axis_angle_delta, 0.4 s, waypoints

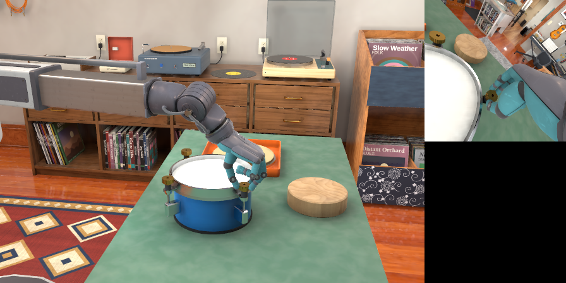R 759 -454 139, 0 0 -100, 98 -21 -1, 19, tips 15 28 122, 24 63 123, 6 61 122, -8 30 73, -16 30 63. Base. Camera 449 -1343 592, 24 91 -35, 97 -25 0

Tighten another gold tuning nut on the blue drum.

position: 0.0 0.0 -0.1; rotation: 0.01 0.02 -1.00 21.2; gripper: 0.4; thumb: 0.2 2.4 -0.9; index: -0.2 -1.2 -0.3; middle: 0.0 -1.2 -0.5; ring: 0.0 -0.2 -0.6; little: 0.1 -0.1 -0.4
base: 0.0 0.0 0.0
